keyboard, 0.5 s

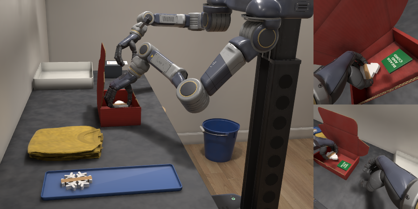R -122 402 1702, 14 91 -40, -95 0 -32, 28, tips 15 25 124, 21 69 126, 4 68 125, -12 69 122, -27 71 109. L -134 509 1437, 1 100 0, 98 -1 20, 51, tips 15 -13 124, 21 -78 125, 4 -79 125, -13 -77 121, -28 -90 109. Base. Camera 1355, 1 33 94, 100 -3 0

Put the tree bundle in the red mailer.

L> f41 x15 middle 0 1 1 ring 0 -1 0
